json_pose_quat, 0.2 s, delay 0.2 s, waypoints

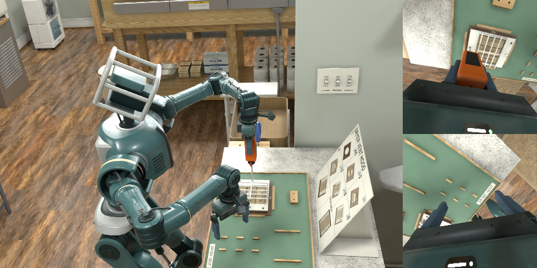R 399 -261 147, -1 -1 -100, -71 -70 1, 110. L 443 132 194, -1 0 -100, -5 -100 0, 42. Base. Camera 558 -1447 1267, -16 83 -53, 99 13 -9
{"right": {"position": [0.399, -0.261, 0.147], "rotation": [0.006, 0.922, -0.387, -0.001], "gripper": 0.110}, "left": {"position": [0.443, 0.132, 0.194], "rotation": [0.001, 1.000, -0.027, -0.002], "gripper": 0.042}, "base": [0.000, 0.000, 0.000]}

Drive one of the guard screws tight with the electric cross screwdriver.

{"right": {"position": [0.398, -0.260, 0.147], "rotation": [0.007, 0.921, -0.389, -0.003]}, "left": {"position": [0.443, 0.132, 0.198], "rotation": [0.000, 1.000, 0.007, -0.002], "gripper": 0.032}}
